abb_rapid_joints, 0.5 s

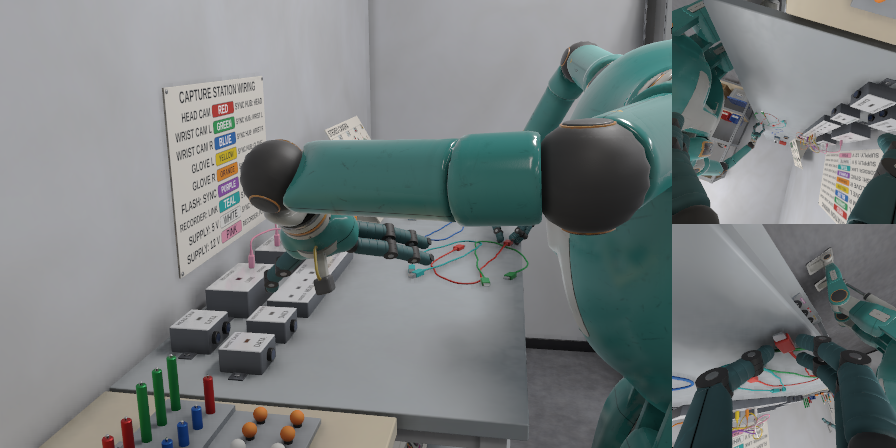R joints 53 103 -112 74 0 63 -39, 222 -584 819, 18 57 -80, -84 51 18, 23, tips 0 -19 144, 12 21 147, -12 21 147. L joints 50 84 -41 91 -43 82 24, 411 301 999, -13 -73 -67, 96 6 -26, 126, tips 0 101 126, 12 -102 129, -12 -102 128. Torso joints 480. Base. Camera 209 1140 1275, 24 -94 -24, -97 -24 -3
T_ROB_R: MoveAbsJ [52.9,103.0,-112.4,73.5,-0.5,63.3,-38.6], vmax, fine, tool0;
T_ROB_R: g_MoveTo 23.3;
T_ROB_R: Set_thumb [0.0,-19.4,144.3];
T_ROB_R: Set_index [11.5,20.7,146.6];
T_ROB_R: Set_middle [-11.5,21.2,146.8];
T_ROB_L: MoveAbsJ [49.5,83.6,-40.7,90.7,-43.3,82.2,23.7], vmax, fine, tool0;
T_ROB_L: g_MoveTo 126.1;
T_ROB_L: Set_thumb [0.0,101.5,125.7];
T_ROB_L: Set_index [11.5,-102.1,128.7];
T_ROB_L: Set_middle [-11.5,-102.4,128.4];
Set_torso [479.7];
Set_base [0.0,0.0,0.0];

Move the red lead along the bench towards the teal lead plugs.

T_ROB_R: MoveAbsJ [52.6,102.3,-112.6,73.0,-0.5,63.4,-38.4], vmax, fine, tool0;
T_ROB_R: g_MoveTo 9.1;
T_ROB_R: Set_thumb [0.0,-13.3,145.9];
T_ROB_R: Set_index [11.5,13.5,146.7];
T_ROB_R: Set_middle [-11.5,10.8,146.8];
T_ROB_L: MoveAbsJ [49.7,83.7,-40.6,91.0,-43.3,82.1,23.9], vmax, fine, tool0;
T_ROB_L: Set_thumb [0.0,102.6,125.3];
T_ROB_L: Set_index [11.5,-101.9,128.6];
T_ROB_L: Set_middle [-11.5,-102.0,128.4];
